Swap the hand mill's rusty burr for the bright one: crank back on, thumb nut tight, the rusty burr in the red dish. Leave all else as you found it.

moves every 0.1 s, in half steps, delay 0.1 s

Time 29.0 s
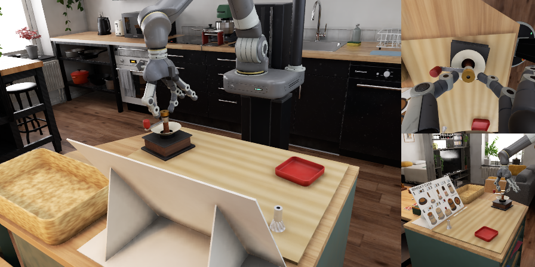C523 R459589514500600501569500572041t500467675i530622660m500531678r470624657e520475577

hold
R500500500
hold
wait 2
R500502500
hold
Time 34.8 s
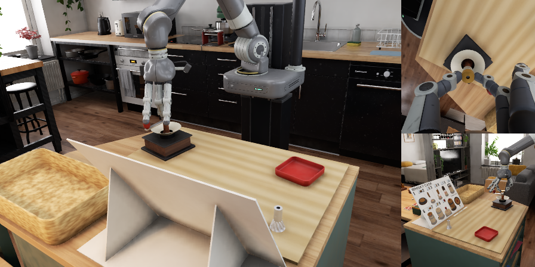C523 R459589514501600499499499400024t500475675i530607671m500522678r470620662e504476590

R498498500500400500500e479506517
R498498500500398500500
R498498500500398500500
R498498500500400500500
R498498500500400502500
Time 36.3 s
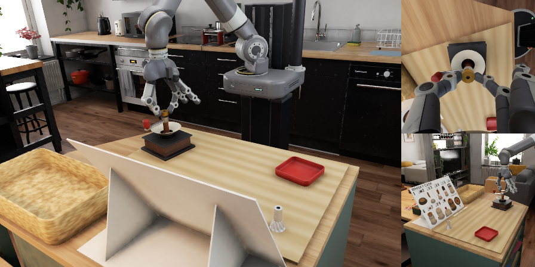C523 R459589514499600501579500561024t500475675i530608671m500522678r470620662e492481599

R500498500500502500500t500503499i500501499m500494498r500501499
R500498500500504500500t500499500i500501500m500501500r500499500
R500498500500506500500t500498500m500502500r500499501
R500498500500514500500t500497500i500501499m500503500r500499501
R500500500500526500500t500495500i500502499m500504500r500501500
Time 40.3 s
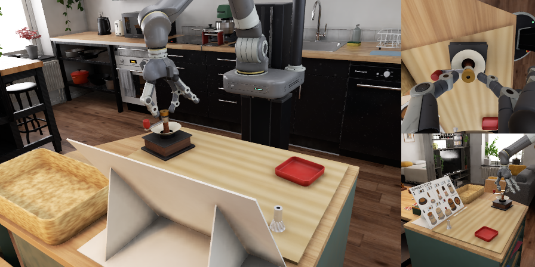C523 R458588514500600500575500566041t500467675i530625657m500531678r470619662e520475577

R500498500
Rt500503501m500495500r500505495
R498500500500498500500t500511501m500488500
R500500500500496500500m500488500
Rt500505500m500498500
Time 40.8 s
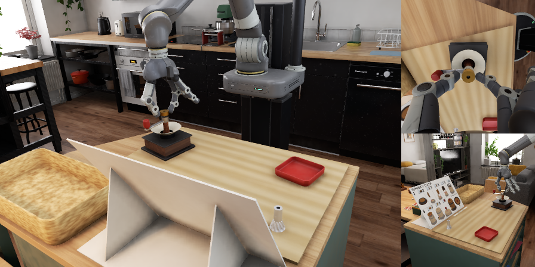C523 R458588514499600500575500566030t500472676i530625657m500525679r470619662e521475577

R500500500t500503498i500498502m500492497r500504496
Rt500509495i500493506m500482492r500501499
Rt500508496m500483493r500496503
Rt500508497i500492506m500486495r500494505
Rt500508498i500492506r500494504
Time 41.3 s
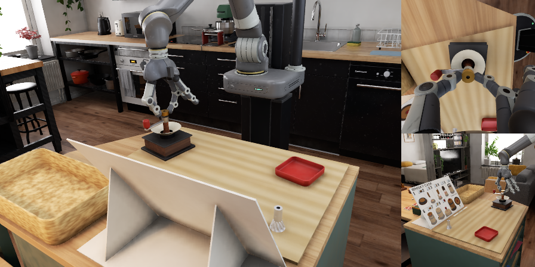C523 R459589514499600500574500567025t500474675i530619662m500523677r470614666e521475577

Ri500492506r500496502
Ri500492505r500497502
Ri500508494m500486496r500507495
Rr500511492
Rr500508494
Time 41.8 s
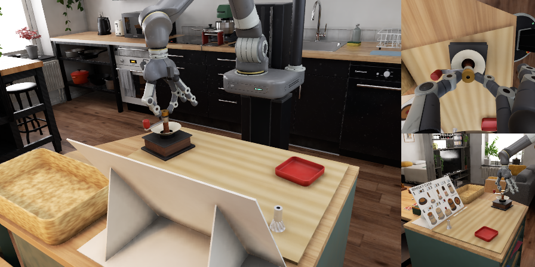C523 R459588514499600500574500567026t500474675i530614665m500523678r470612667e521475577

Ri500509492r500507494
Rr500507494
Rr500507494
Rr500506495
hold
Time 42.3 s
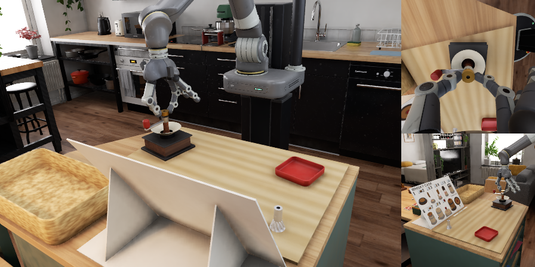C523 R459588514499600500574500567026t500474676i530626656m500523678r470625657e521475577

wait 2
R500498500500474500500
R500498500500444500500
R500498500500420500500
R500498500500406500500
R500498500500400500500
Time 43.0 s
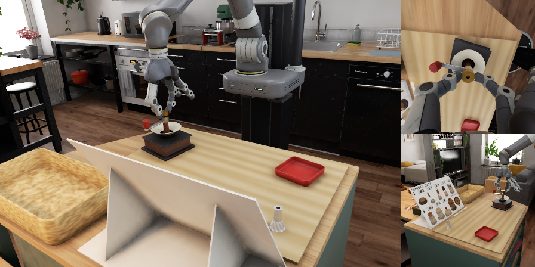C523 R459588514499600500553500585026t500474676i530626655m500523678r470626656e519475578

R500498500500398500500e481500516
R500498500500398500500
R500498500500400500500
R500500500500400500500
R500498500500398500500
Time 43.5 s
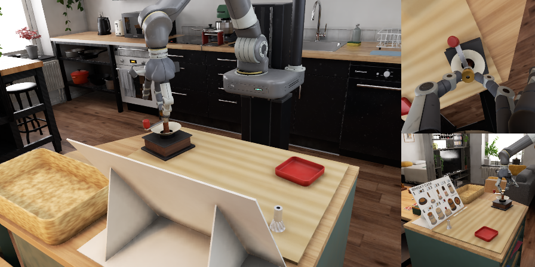C523 R459588514499600500451500587026t500474676i530626655m500523678r470626656e515475582

R500498500500398500500
R500500500500400500500
R500498500500400500500
R500498502500398500500
R500498502500400500500
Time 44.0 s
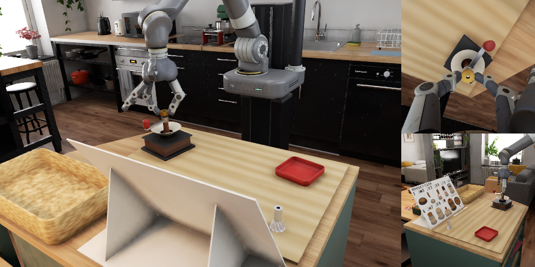C523 R459588514500600499400500508025t500474676i530626655m500523678r470626656e512475585

R500498500500400500500e478504515
R500498500500398500500
R498498502500400500500
R500500502502400500500
R500500502502400500500
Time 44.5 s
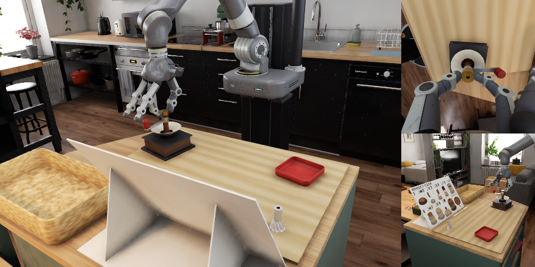C523 R459588514500600499437499422025t500474676i530626655m500523678r470626656e507475589

R498498502500400500500
R498498500500400500500
R498500500500398500500
R498498500500398500500
R498498500500400500500e477506515
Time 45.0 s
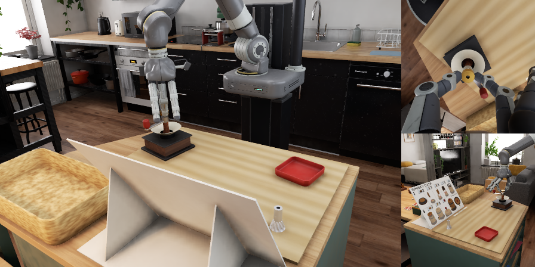C523 R459588514500600500519500402025t500474676i530626655m500523678r470626656e503477591

R498500500502400500500
R498498500500400500500
R498498500500400500500
R498500500500398500500
R498500500500400500500
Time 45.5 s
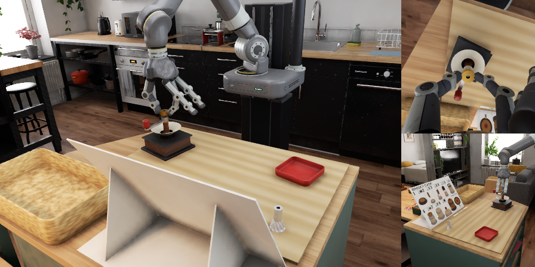C523 R459588514501600500595500470025t500474676i530626655m500523678r470626656e497478595

R500498500500400502500
R500498500500408502500
R500500500500424500500
R498500500500452500500e484510509
R500498500500480500500
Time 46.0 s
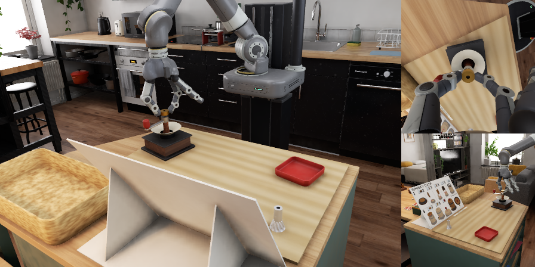C523 R459588514500600500584500555025t500474676i530626655m500523678r470626656e493480598

hold
hold
R500500500500502500500t500506498m500490497r500502498
R500500500500504500500t500502499m500497499r500501500
R500498500500504500500t500499500m500501500
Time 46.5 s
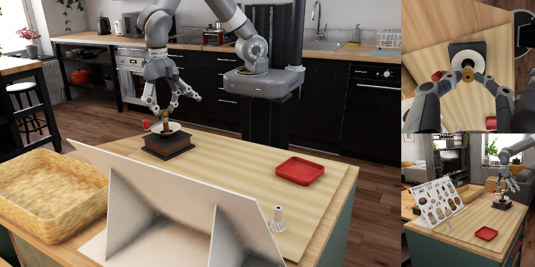C523 R459588514500600500579500562025t500474676i530626655m500523678r470626656e491481599

R500498500500506500500t500498500m500502500
R500500500500514500500t500496500m500503500
R500500500500526500500t500495500m500505500
R500500500500546500500t500494500i500499501m500506500r500499501
R500500500500566500500
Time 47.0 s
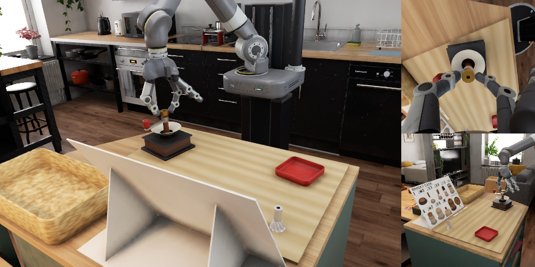C523 R459588514500600501586500551033t500471676i530626655m500527678r470626656e492481598

R500500500500584500500
R500498500500596500500i500499501
R500498500500602500500
R500500500500604500500
R500500500500602500500
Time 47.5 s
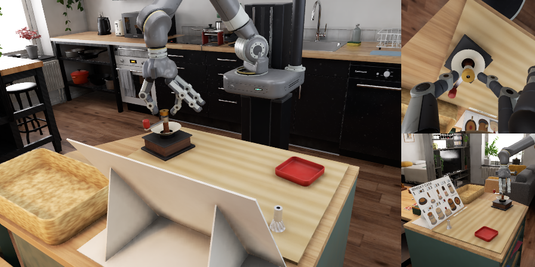C523 R459588514500600501596500473042t500467676i530625656m500532679r470625656e497479595

R500498502500602500500
R500498500500604500500
R500500500500604500500
R500500500500602500500e513494493
R500500500500602500500
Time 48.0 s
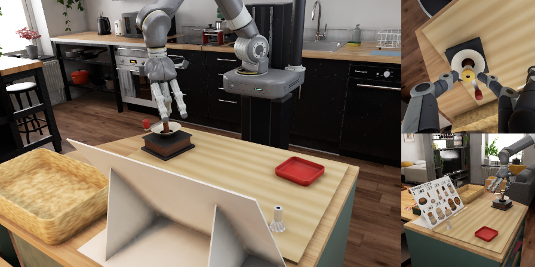C523 R459588514501600500538500408042t500466676i530625657m500532679r470625657e503477591

R500498502500602500500
R502498500500602500500
R502498500500604500500
R500500500500604500500
R500500500500602500500
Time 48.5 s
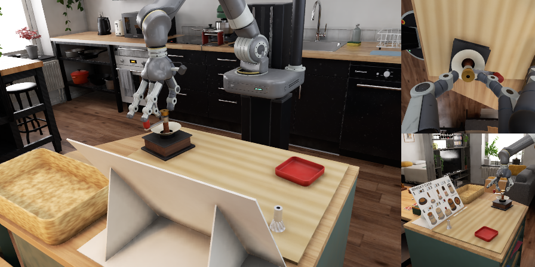C523 R459587514501600500436500423042t500466676i530625657m500532679r470625657e507475588

R500500500500602500500
R500500500500602502500
R500500500500604502500
R500498500500604500500e511498496
R500498500500602500500
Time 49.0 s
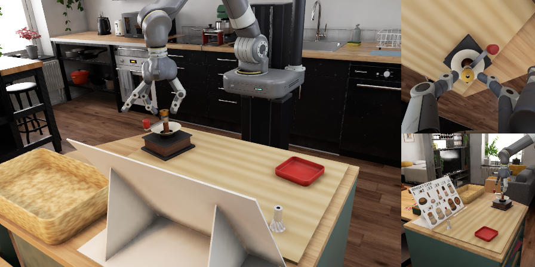C523 R458588514500600500401500513042t500466676i530625657m500532679r470625657e512475585

R500500502500602500500
R502500500500602500500
R502500500500602500500
R500500500500604500500
R500500500500604500500
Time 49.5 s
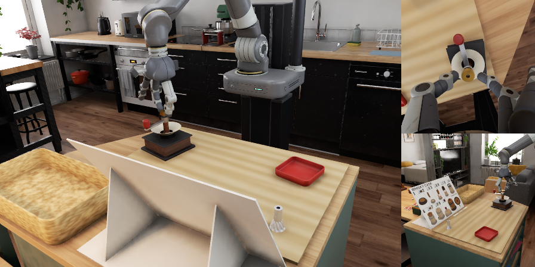C523 R459587514500600500456500590042t500466676i530625657m500532679r470625657e515474582

R500500500500602500500
R500500500500602502500
R500498500500600500500
R500498500500586500500e507502493
R498500500500566500500
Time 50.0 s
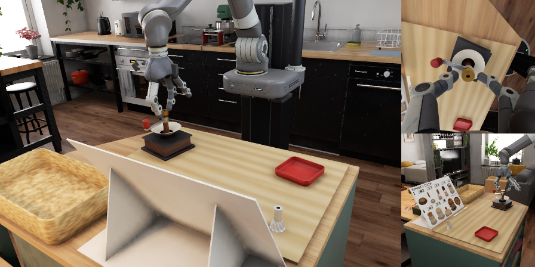C523 R459587514500600500551500586042t500466676i530625657m500532679r470625657e520475578

R500500500500536500500
hold
hold
hold
R498500500500500500500
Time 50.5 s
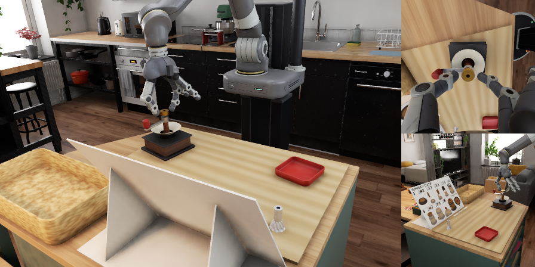C523 R459587514500600500575500566042t500466676i530625657m500532679r470625657e520475578

Rt500504500m500495500
R500500500500498500500t500512500m500487500
Rm500487500
Rt500505500m500498499
Rt500503498i500498502m500491496r500498502
Rt500510495i500493506m500480491r500495505
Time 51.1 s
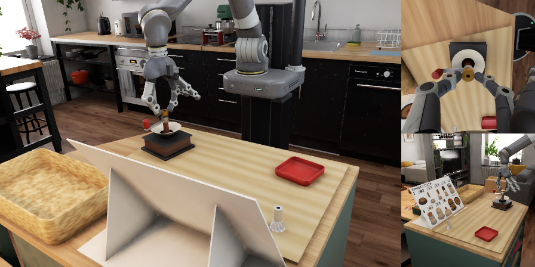C523 R459587514500600500575500566027t500474676i530625657m500524680r470625657e520475578

Rt500517493i500493506m500470487r500492507
Ri500492506m500472488r500492507
Rt500517494i500492506m500471488r500492506
Ri500492506r500491507
Ri500492505r500493505
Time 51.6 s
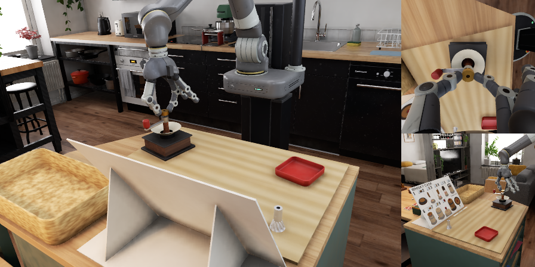C523 R459587514500600500575500566024t500475675i530617663m500523678r470618663e520475578

Ri500508494r500504497
Rr500504497
Rr500505496
Ri500509492r500506496
Rr500507495
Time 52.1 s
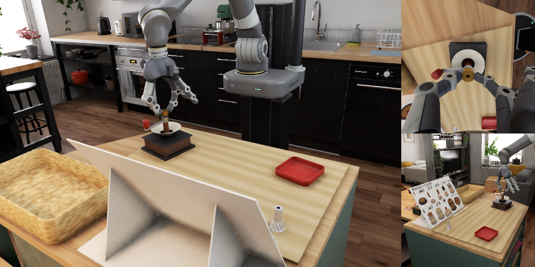C523 R459587514500600500575500566024t500475675i530619662m500523678r470613667e520475578

Rr500507494
hold
hold
hold
hold
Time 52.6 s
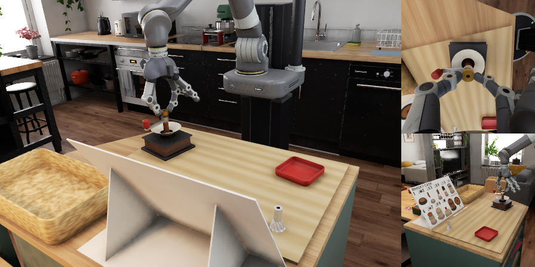C523 R459587514500600500575500566024t500475675i530626655m500523678r470621660e520475578

R500498500500472500500
R500498500500442500500
R498498500500424500500
R500498500500412500500
R500498500500406500500
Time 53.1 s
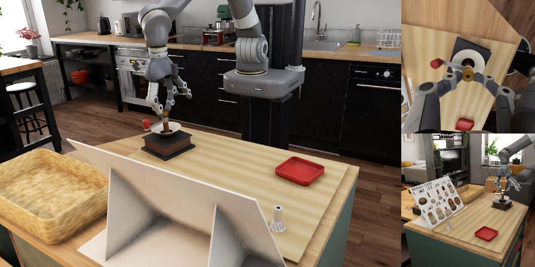C523 R459587514500600500538500593024t500475675i530626655m500523678r470622659e519475579

R500498500500404500500
R500498500500404500500
R500498500500406500500
R500498500500406500500
R500498500500406500500e483500516
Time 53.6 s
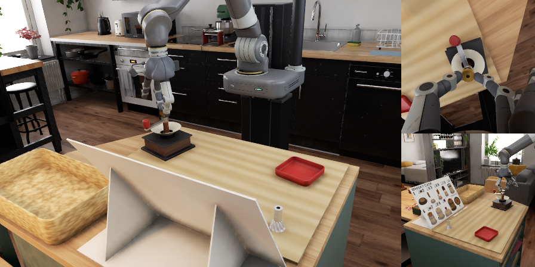C523 R459587514500600500449500586024t500475675i530626655m500522678r470622659e516474582

R500498500500406500500
R500500502500406500500
R500500500500404500500
R500500500500408500500
R500500500500420500500
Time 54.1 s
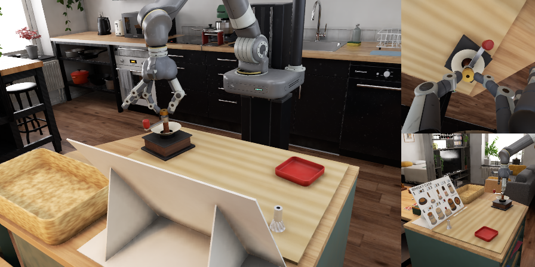C523 R458587514500600500401500512024t500475675i530626655m500522678r470622659e512475585

R500500500500436500500
R500500502500464500500
hold
R500498500
R500498500500500500500
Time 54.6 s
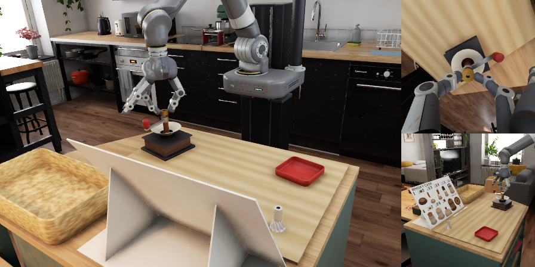C523 R459587514500600499404500473024t500475675i530626655m500522678r470622659e510475587

hold
hold
hold
R500496500
R500492500
R500490500
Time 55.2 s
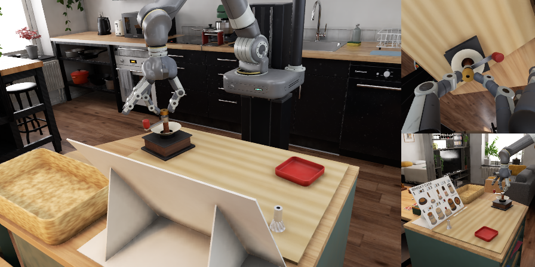C523 R458587514500600499404500473024t500475675i530626655m500522678r470622659e510475587

R500490500
R500490500
R500490500
R500490500
R500492500
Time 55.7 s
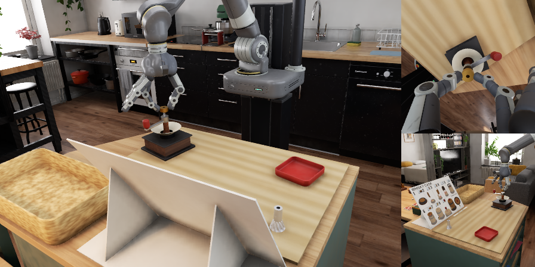C523 R459584514500600499404500473024t500475675i530626655m500522678r470622659e511474587

R500494500
hold
hold
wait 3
R500502500
hold
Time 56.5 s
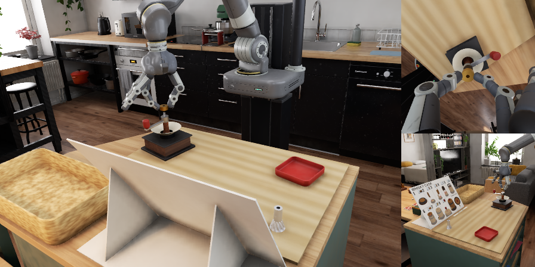C523 R459583514500600499404500473024t500475675i530626655m500522678r470622659e511474588

hold
hold
R506486480500506500500
R512474457498510500500
R519478431500516500500
R524490416500520500500
